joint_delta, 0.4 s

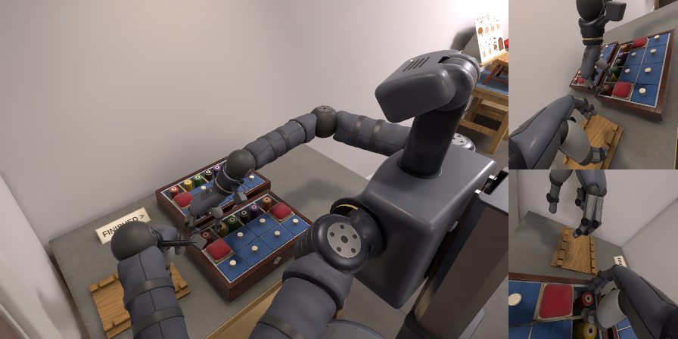R joints 89 -11 -92 82 -111 57 -140, 425 269 95, -4 1 -100, 49 87 -1, 35, tips 15 22 125, 24 72 126, 6 72 125, -10 41 60, -22 41 54. L joints 114 111 -100 124 106 -72 -25, 348 414 152, 0 0 -100, -78 62 0, 60, tips 15 -9 125, 24 -84 125, 6 -84 125, -10 -40 66, -21 -39 60. Torso joints 648. Base. Camera -129 578 776, 60 -52 -60, -65 -76 0

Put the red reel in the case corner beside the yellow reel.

R552621523662490563614525t500487500i500512500m500512500r500500503l501498504 L500500500500500500500500t500500500i500500500m500500500r500500500l500500500
